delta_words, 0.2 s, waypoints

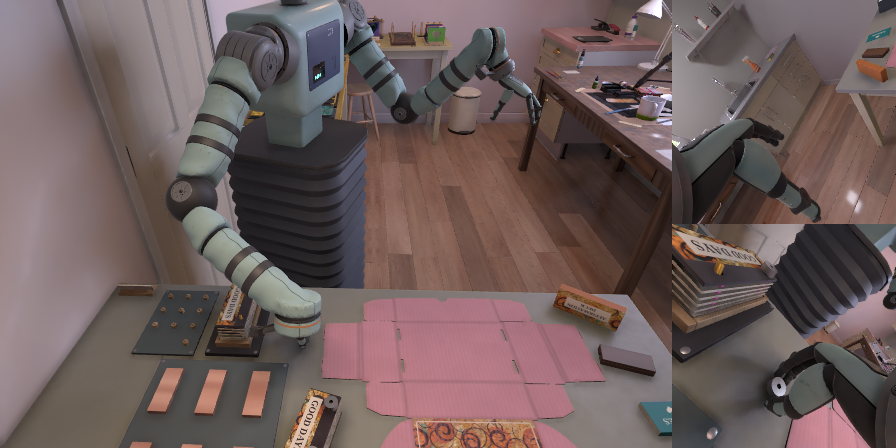R -84 685 585, 0 100 0, 6 0 100, 23, tips 13 21 104, 20 57 105, 5 57 105. L 457 403 1060, 0 100 0, -92 0 40, 81, tips 13 10 103, 18 -89 104, 3 -90 105. Base. Camera 1519, -1 57 82, 100 3 0

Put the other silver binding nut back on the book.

R right 0 tipaway 0 close 4t500504499i500498499m500499499 L right 0 B500500500
